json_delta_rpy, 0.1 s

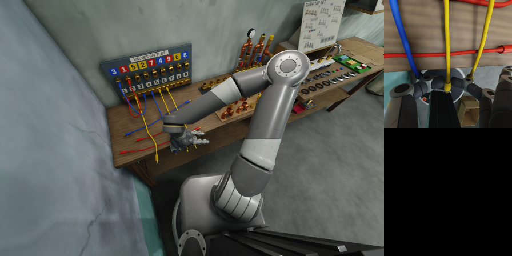R 364 144 -19, 11 -14 -98, 25 -95 17, 11, tips 0 -19 158, 30 121 160, 0 15 160, -30 124 157. Base. Camera 11 148 692, 56 -6 -83, -11 -99 0

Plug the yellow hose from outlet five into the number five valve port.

{"arm": {"position": {"x": -0.1, "y": 0.0, "z": 7.5}, "grip": 0.00, "thumb": {"thumb_x": 0.0, "thumb_y": 2.7, "thumb_z": -1.2}, "index": {"index_x": 0.0, "index_y": -3.5, "index_z": 3.4}, "middle": {"middle_x": 0.0, "middle_y": -3.1, "middle_z": -2.5}, "ring": {"ring_x": 0.0, "ring_y": -1.8, "ring_z": 1.2}}}
